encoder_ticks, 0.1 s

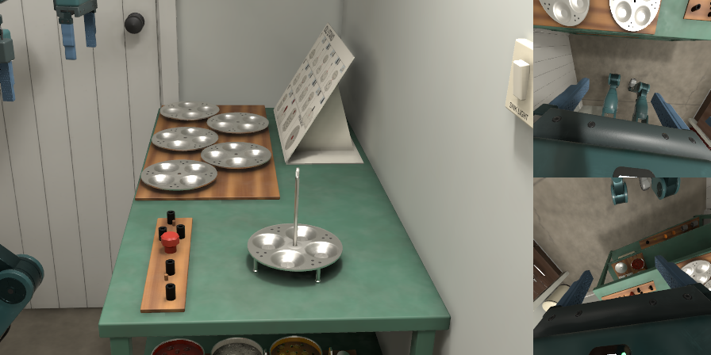R joints 115 49 -93 116 -68 97 -112, 374 -181 268, 0 0 -100, 0 100 0, 110. L joints 114 34 -89 99 -68 101 -112, 423 123 302, 0 0 -100, 0 -100 0, 110. Torso joints 342. Base. Camera 967 -1260 628, -10 91 -40, 99 11 2
3361,2606,991,3371,1277,3153,776,110,3344,2437,1036,3178,1275,3194,769,110,342,0,0,2048

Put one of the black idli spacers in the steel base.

3360,2606,990,3370,1276,3153,774,110,3343,2435,1036,3176,1275,3194,768,110,342,14,-13,2063
